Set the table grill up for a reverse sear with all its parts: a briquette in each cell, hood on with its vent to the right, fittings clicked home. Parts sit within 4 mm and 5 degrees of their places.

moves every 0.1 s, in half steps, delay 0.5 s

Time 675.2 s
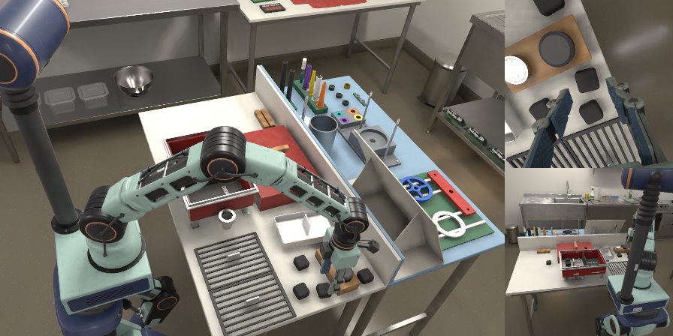C544 R573764408499600500522501402054e499650409

R497536504
R497538504
R498530501501502497500
R500518500
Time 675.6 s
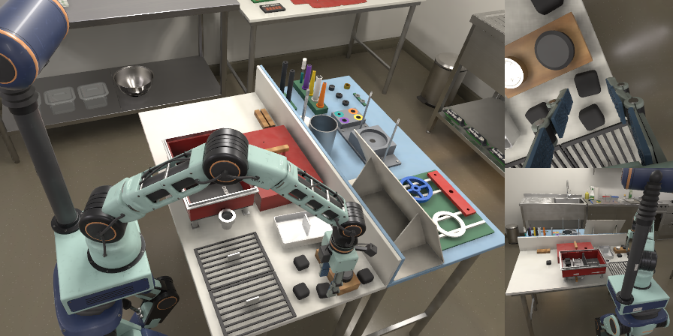C544 R573766408499600500522500402054e499650409

R500512500500500500460
R500506500500500500460
R500502500500500500460
R500500500500500500460
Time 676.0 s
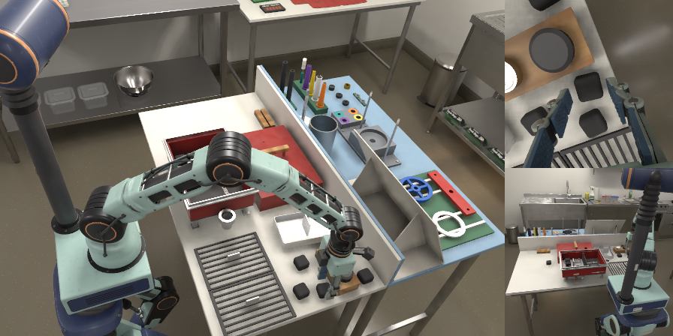C544 R573773409500600500522500402054e501653409

R500500500500500500490
R500500500500500500490
R500496500500500500490
R500476500
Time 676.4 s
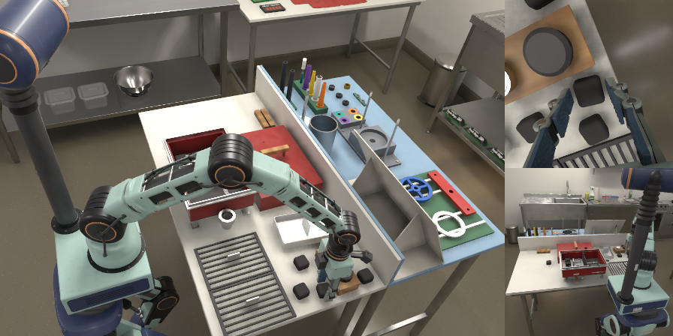C544 R573775409501600500521500402041e501654409

R498450501
R492420511
R484400524
R468402546501498502500
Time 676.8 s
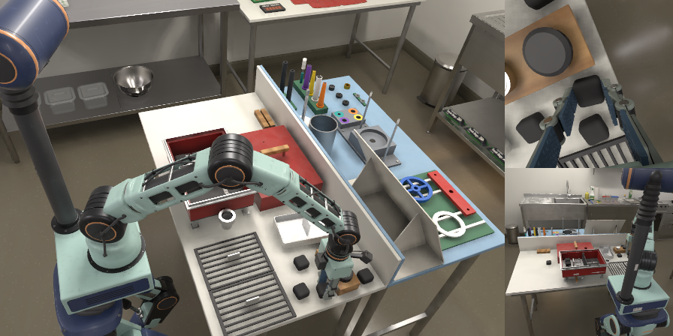C544 R573775409500600500521500402039e501654409

R451416566499496503500
R438440584499496503500
R432460594499496503500
R431474597501496502500
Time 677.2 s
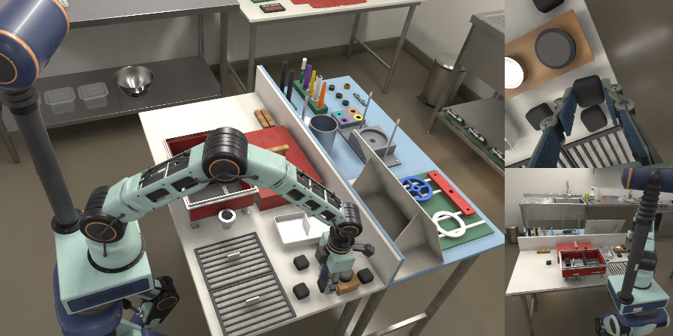C544 R572762410501600500521500402039e494645411

R430478600501496502500
R430480598501496502500
R428480599501494502500
R427480602
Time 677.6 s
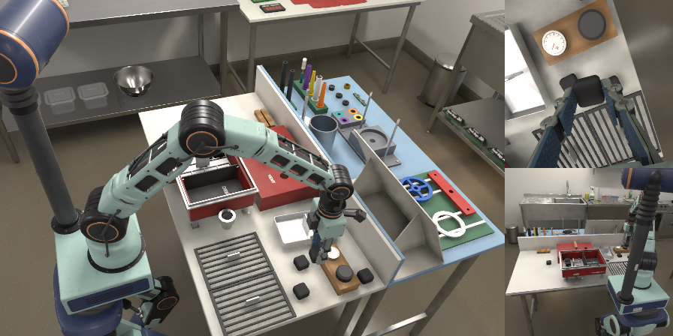C544 R560745426501600500524500403039e482634418

R430480600501496502500
R429480601501496502500
R427478602500496500500
R427478602500496500500
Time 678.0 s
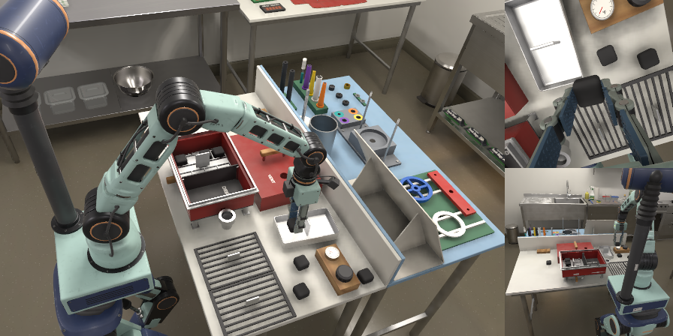C544 R545741448500600500527500404039e471627424

R428480599501494502500
R428480599
R429480601501496502500
R429484601500496500500
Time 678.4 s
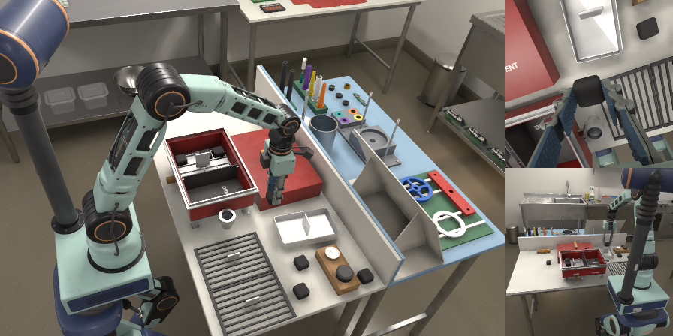C544 R529736470500600500530500404039e462624430

R428494599501496502500
R432520594501496502500
R442550583500496500500
R462576556
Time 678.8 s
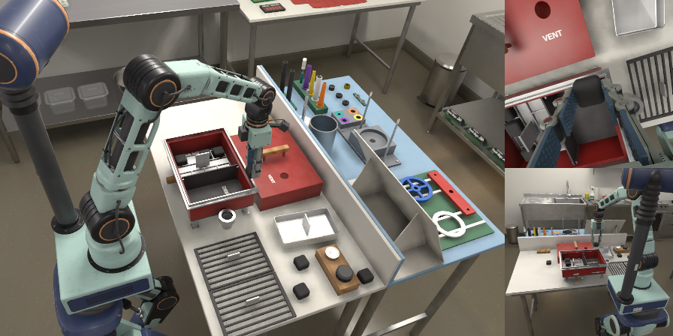C544 R513731492500600500533500406039e458624436

R484588524503498501500
R497576506
R500552500
R499524498
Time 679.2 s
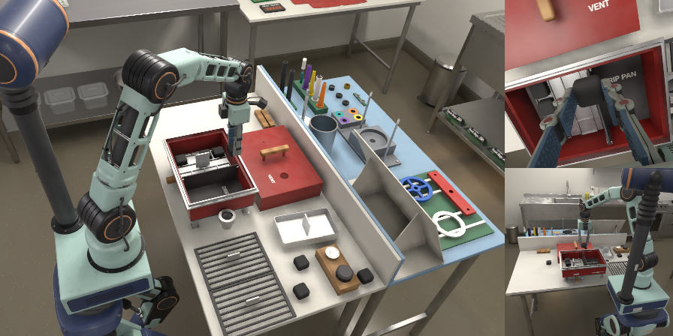C544 R498733513500600499536499407039e458628447

hold
R502500499
hold
hold
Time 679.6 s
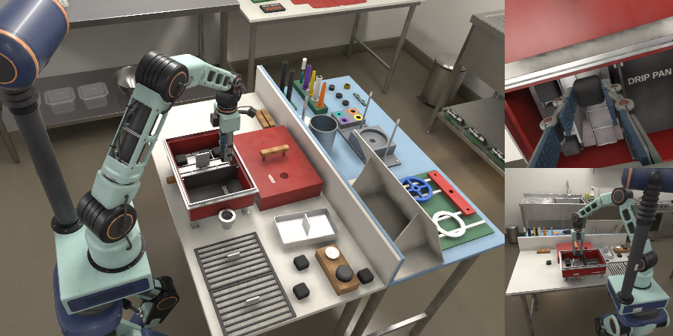C544 R495750519499600499537500407039e462633454

hold
R498508501
R498516501
R498526501501500497500e510508506
R500530500
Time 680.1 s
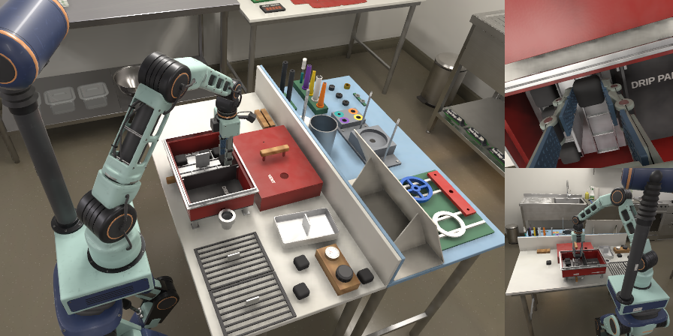C544 R495752519499600500537500407039e462633454

R500528500
R500522500
R500514500
R500510500500500500510
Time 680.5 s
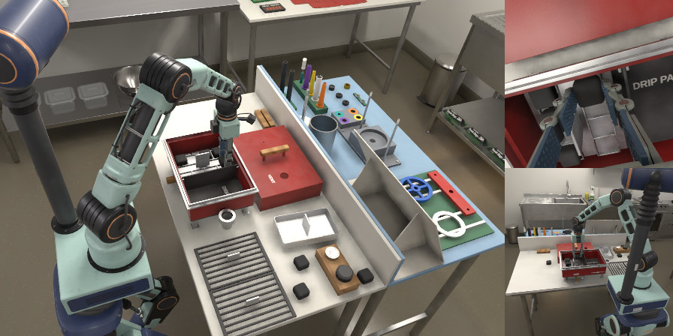C544 R494755519500600500537500407039e463634455

R500506500500500500505
hold
hold
R500494500
